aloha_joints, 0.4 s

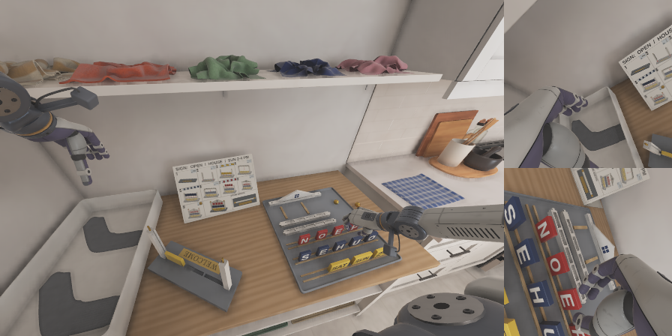R joints 28 107 -77 109 71 1 -8, 359 -561 158, 14 -28 -95, 90 43 1, 25, tips 15 27 125, 24 66 125, 6 67 125, -10 40 66, -21 39 60. L joints 94 43 -62 99 67 -98 49, 591 200 510, 0 0 -100, -100 0 0, 96, tips 15 12 123, 21 -106 124, 4 -106 125, -13 -107 122, -28 -104 102. Torso joints 865. Base. Head -22 35. Camera 131 -33 744, 76 -30 -57, -37 -93 0
[1.636, 0.746, -1.074, 1.731, 1.172, -1.706, 0.854, 1.00, 0.015, 0.012, 0.123, 0.021, -0.106, 0.124, 0.004, -0.106, 0.125, -0.013, -0.107, 0.122, -0.028, -0.104, 0.102, 0.486, 1.874, -1.345, 1.898, 1.245, 0.020, -0.145, 0.26, 0.015, 0.027, 0.125, 0.024, 0.066, 0.125, 0.006, 0.067, 0.125, -0.010, 0.040, 0.066, -0.021, 0.039, 0.060, 0.865, 0.000, 0.000, 0.000, -0.377, 0.612]

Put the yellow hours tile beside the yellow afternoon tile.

[1.630, 0.748, -1.076, 1.736, 1.168, -1.702, 0.857, 1.00, 0.015, 0.012, 0.123, 0.021, -0.106, 0.124, 0.004, -0.106, 0.125, -0.013, -0.107, 0.122, -0.028, -0.104, 0.102, 1.156, 1.865, -1.969, 1.747, 0.954, -0.063, 0.146, 0.26, 0.015, 0.027, 0.125, 0.024, 0.066, 0.125, 0.006, 0.067, 0.125, -0.010, 0.040, 0.066, -0.021, 0.039, 0.059, 0.869, 0.000, 0.000, 0.000, -0.377, 0.612]
